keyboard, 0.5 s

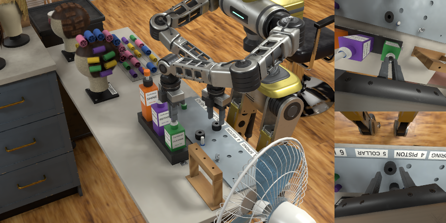R 115 1141 1584, -1 100 0, 65 1 -76, 50. L -47 1021 1450, 0 100 0, 44 0 -90, 11. Base. Camera 1979, -4 57 82, 100 7 0

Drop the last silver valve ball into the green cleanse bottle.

R> d2 f14 L> d1 f7 x2
